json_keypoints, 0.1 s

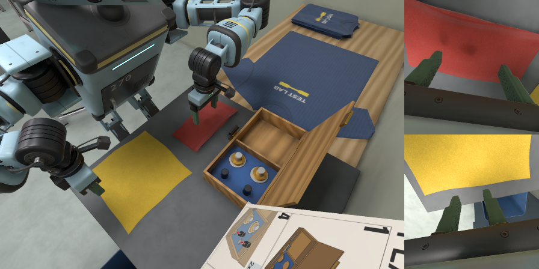R 359 -340 946, 1 0 -100, 100 -2 1, 36. L 407 71 908, -1 1 -100, -1 -100 -1, 90. Base. Camera 718 -310 1464, -38 44 -81, 77 63 -2
{"right": {"points": [357.6, -340.4, 1065.8, 330.8, -339.7, 945.5, 387.0, -340.7, 946.1]}, "left": {"points": [407.7, 70.7, 1028.1, 406.3, 16.4, 907.8, 407.4, 126.5, 908.5]}, "base": [0.0, 0.0, 0.000]}

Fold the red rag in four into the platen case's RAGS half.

{"right": {"points": [357.6, -340.5, 1065.9, 330.7, -339.7, 945.6, 386.9, -340.7, 946.2]}, "left": {"points": [412.8, 70.9, 991.9, 411.2, 16.5, 871.6, 413.0, 126.6, 872.2]}, "base": [0.1, 0.0, 0.000]}
